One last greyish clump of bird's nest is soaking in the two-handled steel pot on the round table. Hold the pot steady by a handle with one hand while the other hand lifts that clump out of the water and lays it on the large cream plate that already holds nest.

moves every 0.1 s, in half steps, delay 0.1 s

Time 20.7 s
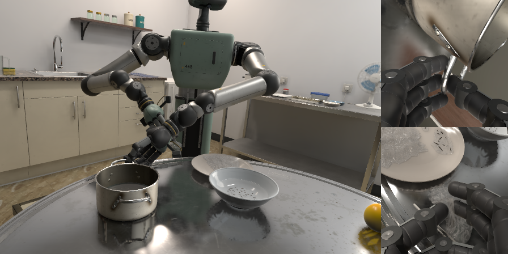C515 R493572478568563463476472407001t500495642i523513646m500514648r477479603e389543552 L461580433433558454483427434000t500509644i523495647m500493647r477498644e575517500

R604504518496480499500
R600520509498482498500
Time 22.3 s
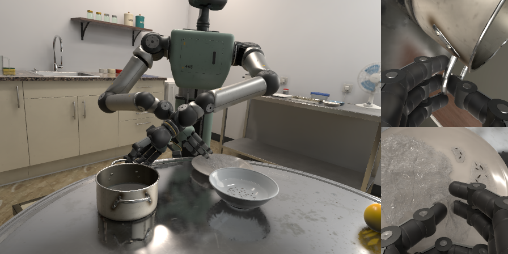C515 R520587477573562473491470405009t500489643i523516646m500516647r477479603e410557542 L461580433433558454483427434000t500509644i523496646m500494647r477499644e575517500

Rt500490501i500505500m500504499
Rt500490501m500504499
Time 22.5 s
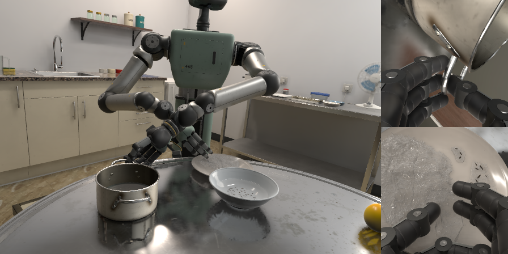C515 R520587477573562473491470405016t500484644i523518646m500518647r477479603e410557542 L461580433433558454483427434000t500509644i523496646m500494647r477499644e575517500

R502500502t500490501
hold
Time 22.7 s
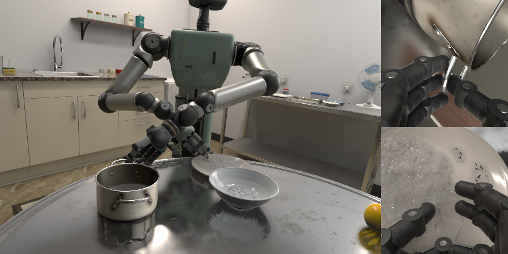C515 R520587477573562473491470405024t500479645i523521646m500520646r477479603e410557542 L461580433433558454483427434000t500509644i523496646m500494647r477499644e575517500

Rt500495500
hold
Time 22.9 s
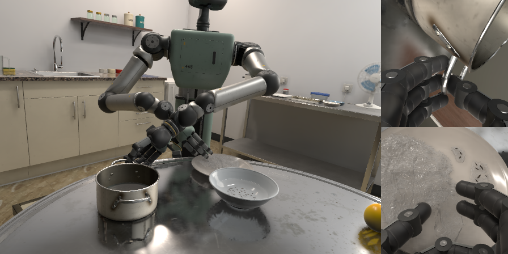C515 R520587477573562473491470405028t500475645i523521646m500521646r477479603e410557542 L461580433433558454483427434000t500509644i523496646m500494647r477499644e575517500

hold
hold
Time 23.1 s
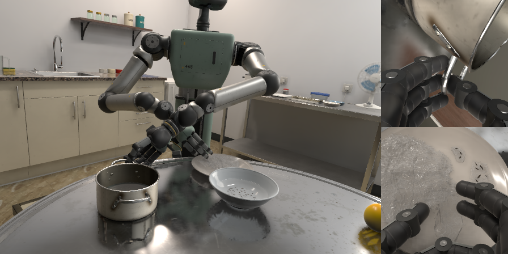C515 R520587477573562473491470405029t500474645i523521646m500521646r477479603e410557542 L461580433433558454483427434000t500509644i523496646m500494647r477499644e575517500

hold
R498490502t500499500i500505500m500505500r500540541 Lt500494498i500502499m500505498r500504498
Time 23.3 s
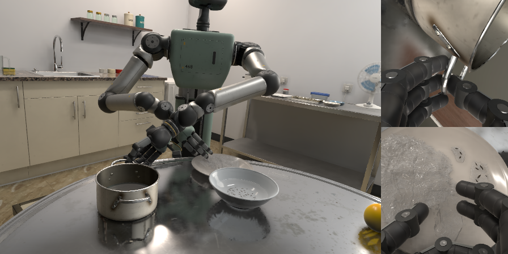C515 R520587477573562473491470405029t500474645i523521646m500521646r477479603e410557542 L461580433433558454483427434000t500509644i523496646m500494647r477499644e575517500

R497480505t500495500i500508500m500509500r500544542 Lt500501500i500501500m500501500r500501500
R493470505t500492500i500511500m500511500r500543532 Li500499500m500499500r500499500
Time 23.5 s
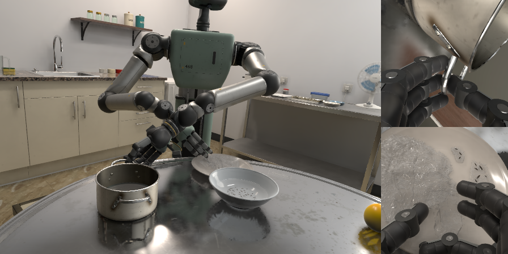C515 R520585477573562473491470405034t500473645i523525647m500525646r477502636e409556542 L461580433433557454483427434000t500510645i523495647m500493647r477499644e575517500

R487464507t500489500i500512500m500512500r500525509 Lr500499500
R478460511t500488500i500512500m500512500r500524504 Lt500501499i500499499m500500499r500499499
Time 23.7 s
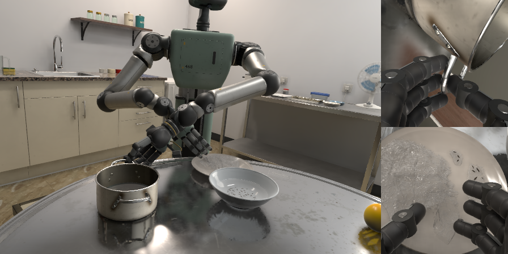C515 R518582478573562473491470405047t500467645i523531647m500532647r477522644e408555541 L461580433433557454483427434002t500511645i523494647m500491648r477498644e575517500

R468456514t500488500i500512500m500512500r500521502e467472496 Lm500500499r500498500
R460454516t500489500i500511500m500510500r500518501 Lt500505500i500495499m500496499r500494500
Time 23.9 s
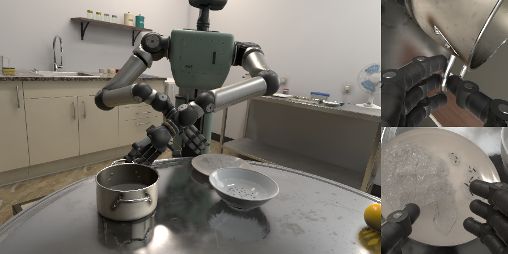C515 R515577479573562473491469405060t500461645i523538647m500539647r477536647e404552541 L461580433432557454483427434003t500511644i523493647m500491647r477497644e575517500

R455458519i500507500 L503496504t500509501i500488500m500490499r500488502
R455460519 L510492508t500512500i500484499m500486498r500485502
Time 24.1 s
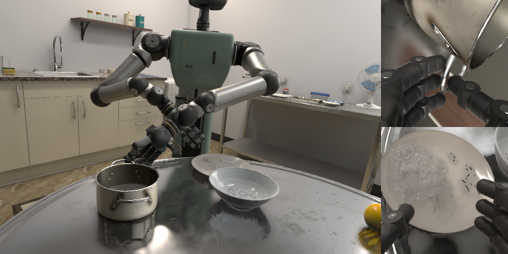C515 R509572481573562473491469405071t500455645i523544647m500544647r477544647e399548542 L461580433433557454483427434010t500515645i523489646m500487647r477492644e575517500

R457462519 L519484513t500513500i500486500m500487499r500485502
R463466518m500501500 L528476517t500513500i500488500m500489500r500486501
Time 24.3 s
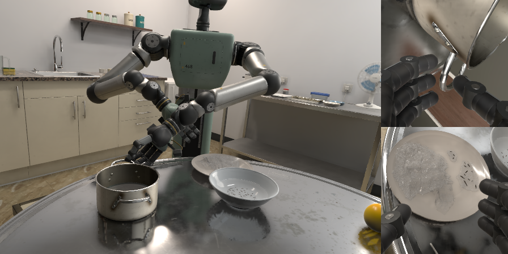C515 R503567483573562473491469405073t500454645i523545647m500545647r477545646e395545544 L463578434433557453483427434029t500524645i523478646m500477646r477481646e578517500

R470472514 L533468522t500513501i500489501m500490501r500487501
R480478510 L545452530t500513500i500489501m500490501r500487500
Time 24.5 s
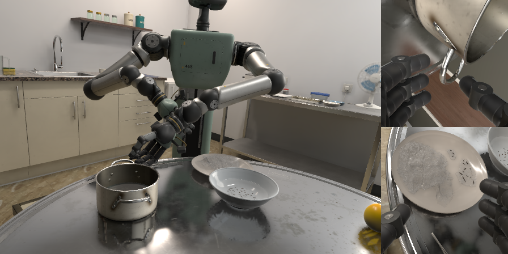C515 R501565484573562473491470405074t500453645i523545647m500545647r477545646e391542546 L466575436433557453483427434038t500529645i523473646m500473646r477475647e583515500

R487484507 L554438538t500513500i500489500m500489500r500487500
R495492505 L557432540t500513500i500489500m500489500r500487500
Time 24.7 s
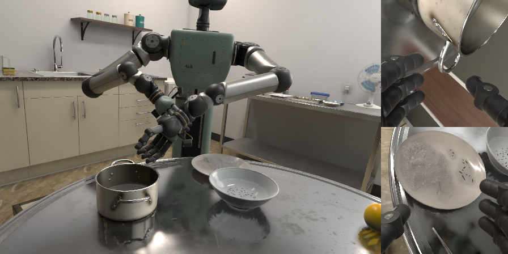C515 R499563485573562473491470405074t500453645i523545647m500545647r477545646e390541546 L472569440433557453483427434052t500536645i523467647m500467647r477467647e590512500

L552436537t500513500i500488500m500488500r500488500
L540450529t500508500r500491500
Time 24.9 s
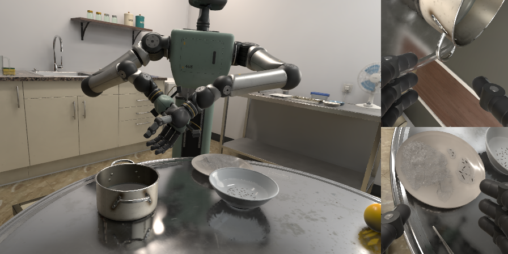C515 R499563485573562473491470405074t500453645i523545647m500545647r477545646e389540547 L479560445433557453483426434069t500545645i523458647m500458647r477458647e598508501

R500498500 L526468519
L514482509
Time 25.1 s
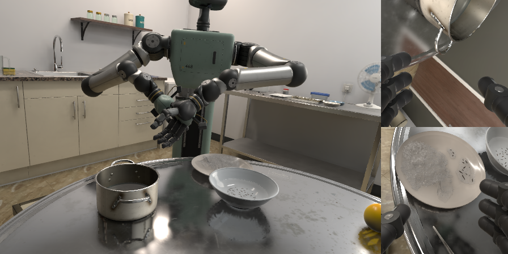C515 R499563485573562473491470405074t500453645i523545647m500545647r477545646e389540547 L481558446433557453483427434073t500547645i523456647m500456647r477455647e601506502

hold
hold
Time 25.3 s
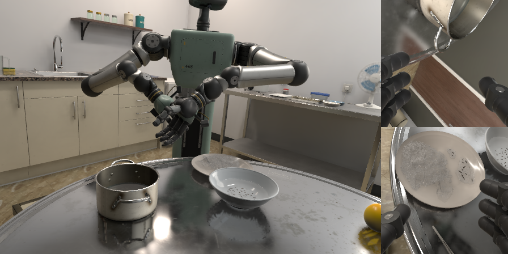C515 R498563485573562473491470405074t500453645i523545647m500545647r477545646e389540547 L481557447433557453483427434074t500547645i523455647m500455647r477455647e602506502

hold
hold
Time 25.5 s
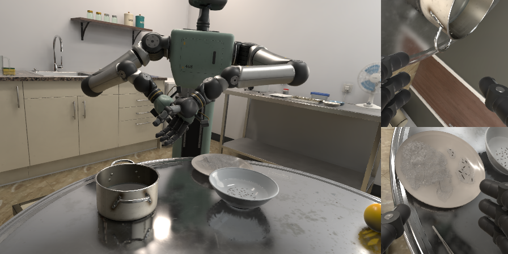C515 R498563485573562473491470405074t500453645i523545647m500545647r477545646e389540547 L481558446433557453483427434074t500547645i523455647m500455647r477455647e602506502

hold
hold
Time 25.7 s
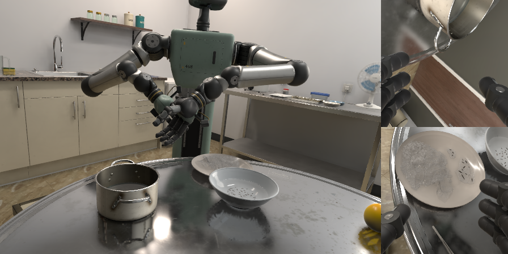C515 R498563485573562473491470405074t500453645i523545647m500545647r477545646e389540547 L481558447433557453483427434074t500547645i523455647m500455647r477455647e602506502

hold
hold
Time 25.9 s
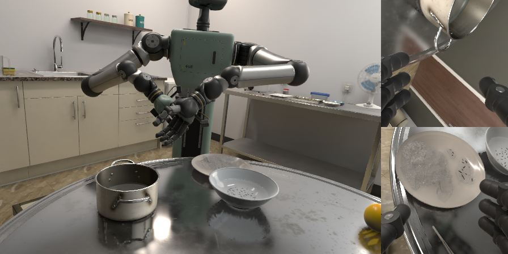C515 R498563485573562473491470405074t500453645i523545647m500545647r477545646e389540547 L481558446433557453483427434074t500547645i523455647m500455647r477455647e602506502

hold
hold
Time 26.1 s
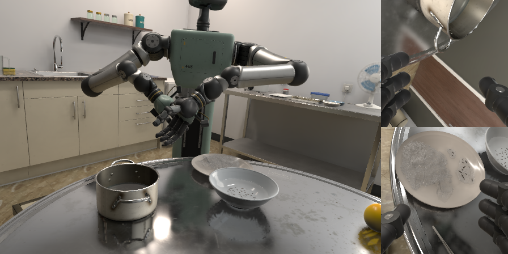C515 R498563485573562473491470405074t500453645i523545647m500545647r477545646e389540547 L481558446433557453483427434074t500547645i523455647m500455647r477455647e602506502

hold
hold
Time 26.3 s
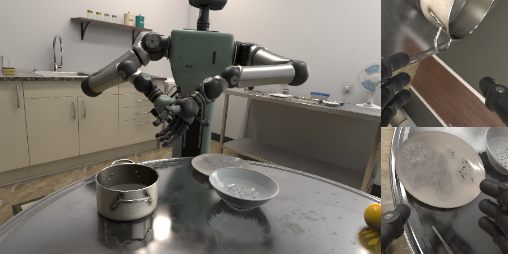C515 R498563485573562473491470405074t500453645i523545647m500545647r477545646e389540547 L481558446433557453483427434074t500547645i523455647m500455647r477455647e602506502

hold
hold
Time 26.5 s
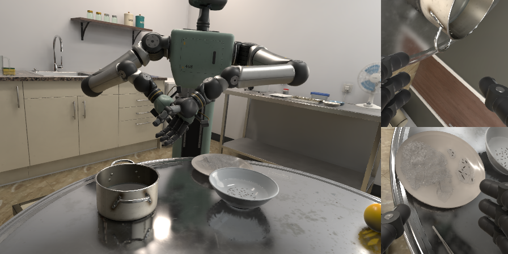C515 R498563485573562473491470405074t500453645i523545647m500545647r477545646e389540547 L481558446433557453483427434074t500547645i523455647m500455647r477455647e602506502

hold
hold
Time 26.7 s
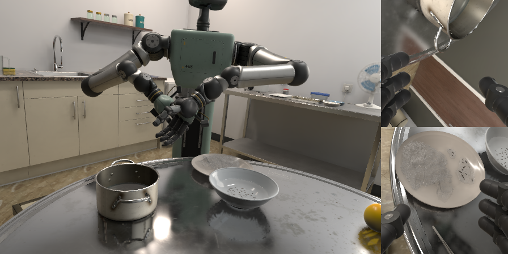C515 R498563485573562473491470405074t500453645i523545647m500545647r477545646e389540547 L481558446433557453483427434074t500547645i523455647m500455647r477455647e602506502

done
